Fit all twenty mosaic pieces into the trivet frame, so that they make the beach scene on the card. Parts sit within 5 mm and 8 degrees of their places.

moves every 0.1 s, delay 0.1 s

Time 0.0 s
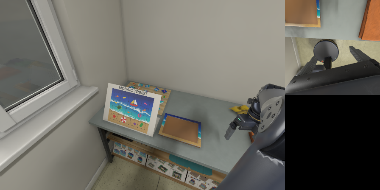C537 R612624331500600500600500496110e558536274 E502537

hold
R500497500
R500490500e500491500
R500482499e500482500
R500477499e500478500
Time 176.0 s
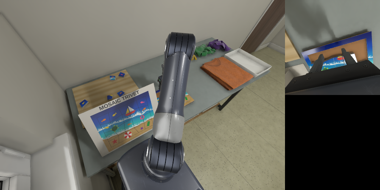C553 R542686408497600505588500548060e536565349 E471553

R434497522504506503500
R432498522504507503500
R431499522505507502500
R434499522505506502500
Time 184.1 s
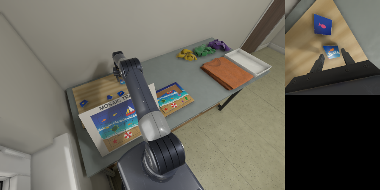C553 R463692431500600499599500514057e491600359 E471553

hold
hold
R501499499500500500484
hold
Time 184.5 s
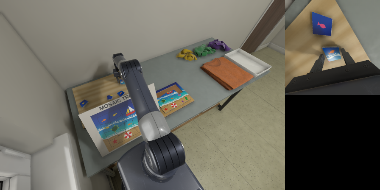C553 R463696431500600500599500514057e491602359 E471553

hold
hold
R501498499
R501492500500500500494
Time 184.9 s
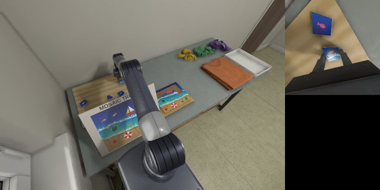C553 R463696431500600500599500514046e491602359 E471553

R500485500
R500488499
hold
hold
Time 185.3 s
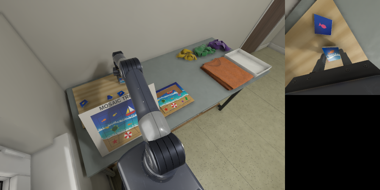C553 R463692431500600500599500514046e491599359 E471553

hold
R504495499500499500500
R510491498
R525490494500498500500
R540492491500496500500
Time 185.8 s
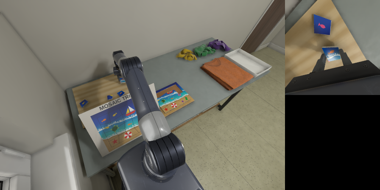C553 R465690430500600499599500515046e492597358 E471553

R555493488500494500500
R564495486500493500500
R571495484500493500500
R571496484500493500500
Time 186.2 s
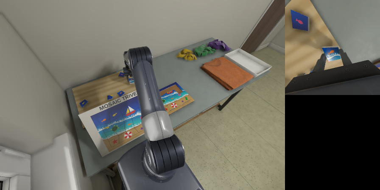C553 R487688426499600500597501523046e504582357 E471553

R569497485499492499500
R570497484499492499500
R570497484500493499500
R571498484500493500500
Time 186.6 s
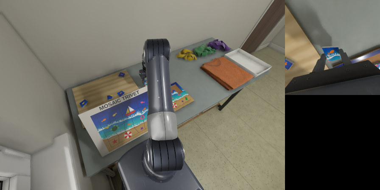C553 R517686419499600499594501534046e520573355 E471553

R570499484500492500500
R570500484500492499500
R570500485500493499500
R566501485500493499500
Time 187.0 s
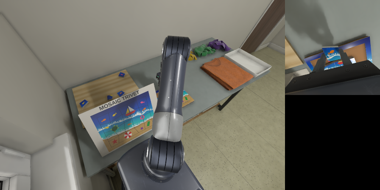C553 R548686412499600500589501545046e537570352 E471553

R558503486500494499500
R546504489500495499500
R529506493
R514507496500499500500
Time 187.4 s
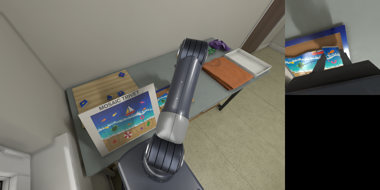C553 R571687407500600499585501552046e551572349 E471553

R504505498
hold
hold
hold
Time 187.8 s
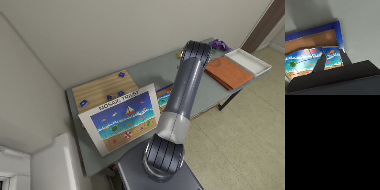C553 R577690405500600499584501554046e553574349 E471553

hold
R499499500
hold
hold
R499499499
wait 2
R500502499
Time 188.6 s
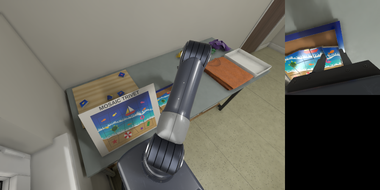C553 R576690406500600499584501554046e553574349 E471553

R500505499
R500506500500499500500
R500505499
R499503498
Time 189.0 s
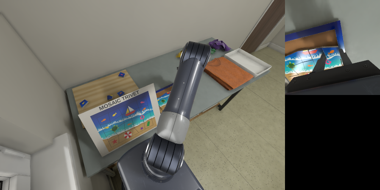C553 R576692406500600499584501555046e553575350 E471553

R499501497
R500501497
R500502498
R500502499
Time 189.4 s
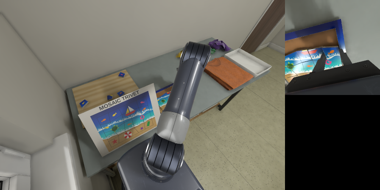C553 R576693405500600499584501555046e553575350 E471553

hold
hold
R499499499500500500515
R499500499500500500504
R500498499
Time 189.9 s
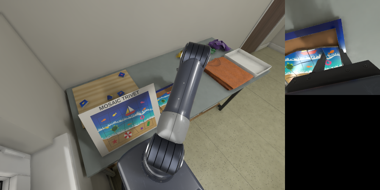C553 R576694405500600499584501555046e553576350 E471553

R500492499
R499485499500501500505
R496485500
R490488500500503500500
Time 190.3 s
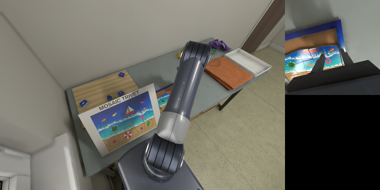C553 R576691405500600499584501554055e553574349 E471553

R476491502500509500500
R460493504500514500500
R444495505500519500500
R436496505501522500500
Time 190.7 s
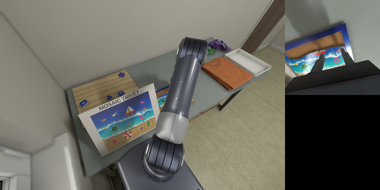C553 R569687406500600499589501546055e547570349 E471553

R431497503501524500500
R430497501500524501500
R429498500500524501500
R429498498500525501500
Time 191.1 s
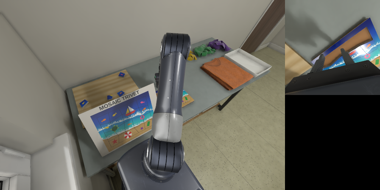C553 R541686408500600500599500514055e531566350 E471553

R429499496500525501500
R430500494500525501500
R430501492500525501500
R431501490500524501500
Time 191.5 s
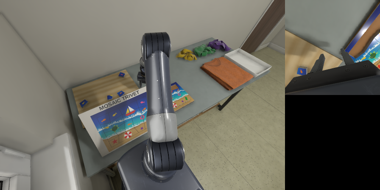C553 R506686407500600500596500473055e513566349 E471553

R431501488500524500500
R434502488500524500500
R443504488500521501500
R456504490500516501500
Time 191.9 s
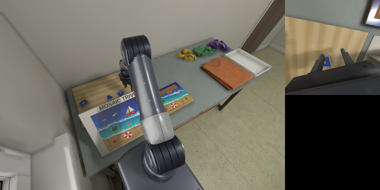C553 R476687402500600500580499440055e496568347 E471553

R472506493500511501500
R487508496500505501500
R496505498501502501500
hold
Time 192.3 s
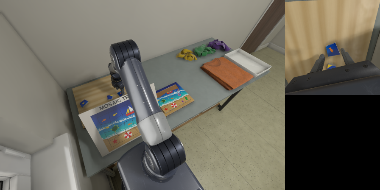C553 R462690399500600500568500427055e489572346 E471553

hold
hold
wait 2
R502499500
hold
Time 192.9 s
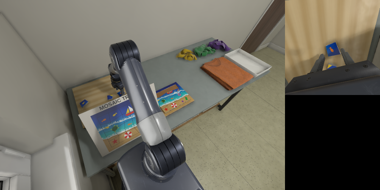C553 R462690399499600500568501427055e488572346 E471553

R502499500
hold
hold
hold
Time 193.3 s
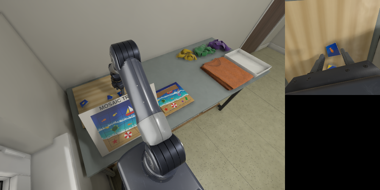C553 R462690400499600500568501427055e489572346 E471553

R501506499
R502512499
R502513499
R501509500
R500505499
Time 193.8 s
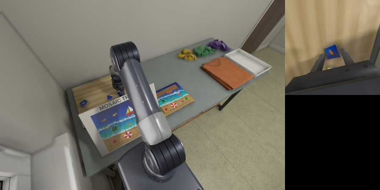C553 R463694399500600500568501427055e488574347 E471553

hold
hold
R501499500500500500484
hold
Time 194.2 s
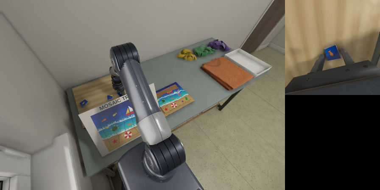C553 R462696399499600500568501427055e488575348 E471553

hold
hold
R501498499
R501492499500500500494
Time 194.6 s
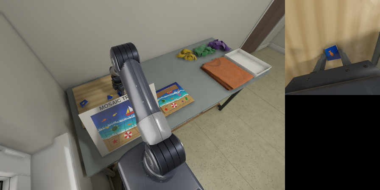C553 R463696400500600500568500427044e488575348 E471553

R500486500
R500489500
hold
hold
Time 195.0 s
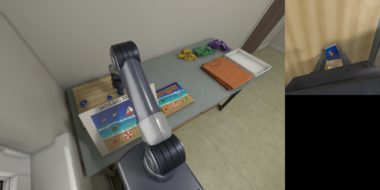C553 R462692400500600500568500427044e488573347 E471553

R501499499
R501498499
R503495499500498500500
R506492500500493500500
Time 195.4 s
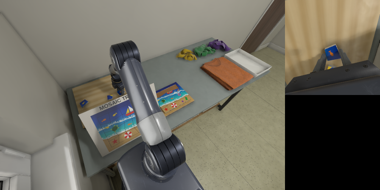C553 R463691399500600500568500427044e489573346 E471553

R512493501500483500500
R520494502500473500500
R527495506500462500500
R530495510500455500500
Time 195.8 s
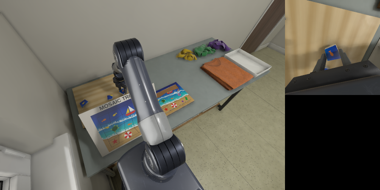C553 R469689400499600500588501452044e492570346 E471553

R530496512500453499500
R531496515500451499500
R531497517500450499500
R530497517500451500500
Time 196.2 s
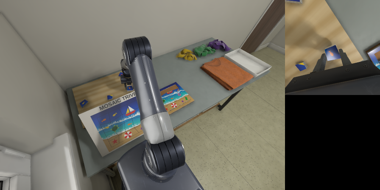C553 R482687407500600499597500523044e499569349 E471553

R529497517500451500500
R529497517500451499500
R530498516501451499500
R531499513500451500500
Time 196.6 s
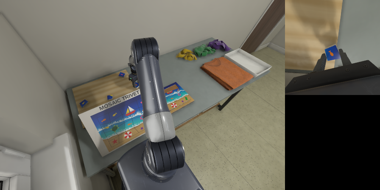C553 R495686414500600499556501583044e506572352 E471553

R532498510500451500500
R533498506500451500500
R533499499500456500500
R532499492501465500500
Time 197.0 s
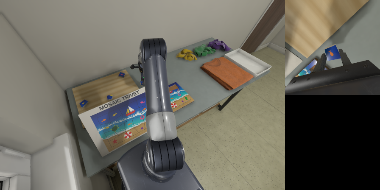C553 R507686418500600499494501600044e514573354 E471553

R529499485501480499500
R527500478500493499500
R522500474
R520501472500500500500
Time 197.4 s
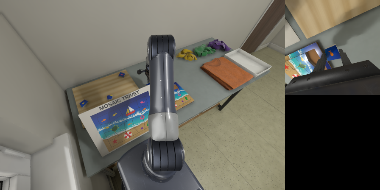C553 R521687411501600500462500592044e521569352 E471553

R517501470
R514502470
R511502474
R508503478
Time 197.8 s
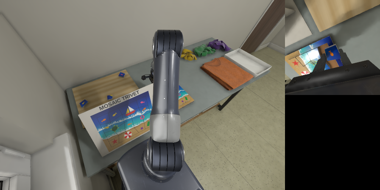C553 R528687398501600500462500592044e525563348 E471553

R505505485
R502506493
R501504497
hold
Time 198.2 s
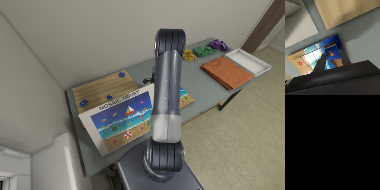C553 R530690393501600500462501592044e527561346 E471553

hold
R500503499
R500506499
R500506499
R500505499
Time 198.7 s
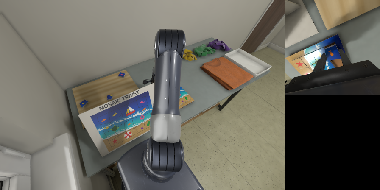C553 R530691393501600500462501592044e527562347 E471553

R501503498
R502501497
R501501497
R500502499
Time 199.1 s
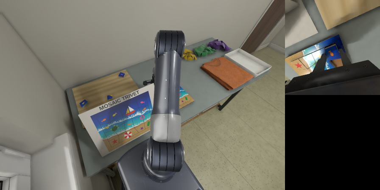C553 R530693393501600500462501592044e527563348 E471553

R499502499
R498501499
hold
hold
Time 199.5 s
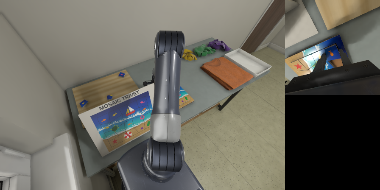C553 R530694392501600500462501592044e527564348 E471553

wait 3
R500500499
hold
hold
R500500499500499500514
R500500499500500500504
hold
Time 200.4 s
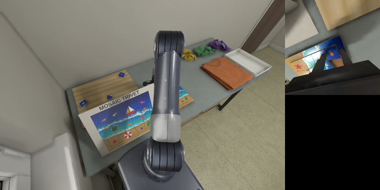C553 R529694392501600500461501592052e527564348 E471553

R500500499
hold
hold
hold
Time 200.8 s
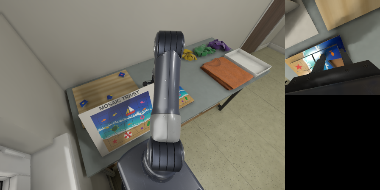C553 R529694392501600500462501592048e527564348 E471553

hold
R500496499
R500488499
R499485501500499500505
R497488504
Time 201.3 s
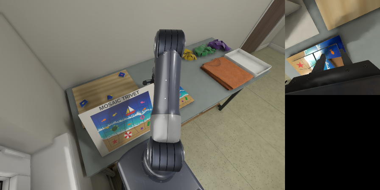C553 R529692392501600500462501592048e526562347 E471553

R491491514500498500500
R482493526500497500500
R470495537500496500500
R461497546500494500500
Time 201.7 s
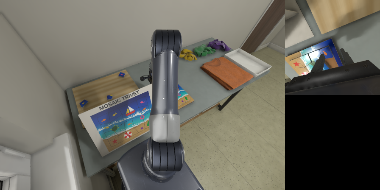C553 R523687401501600499458501591053e524562348 E471553

R454497547500493500500
R448497546501493501500
R442497538501494501500
R436498527501494500500
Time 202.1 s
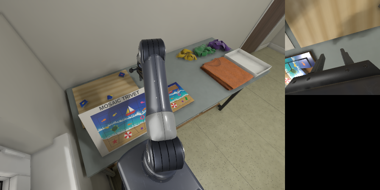C553 R506686419501600499450501587053e513574355 E471553

R432498513501493500500
R433498498500493501500
R433498484500493501500
R436499473501493500500
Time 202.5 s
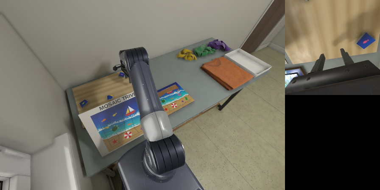C553 R477686426501600499442501581053e498584356 E471553

R438499464501493500500
R443500459500493501500
R446500457500493501500
R445500454500493501500
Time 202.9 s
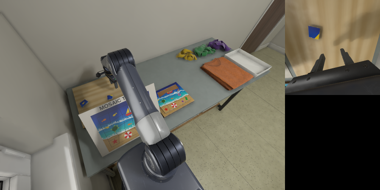C553 R447686409501600500433500574053e483582349 E471553

R446500455500494500500
R446501455499494500500
R444502458499493501500
R443502462500493501500
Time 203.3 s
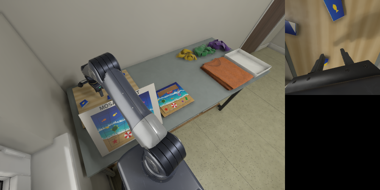C553 R423687390501600500426501567053e470580339 E471553

R445502469500494500500
R453503479500495500500
R465505487500496501500
R481506494
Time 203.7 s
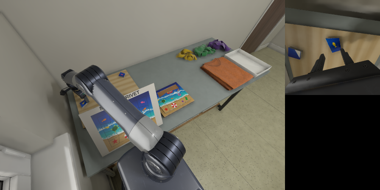C553 R402688379501600500420501561053e458588331 E471553

R493505499
R498502500
hold
R501499499500499500500
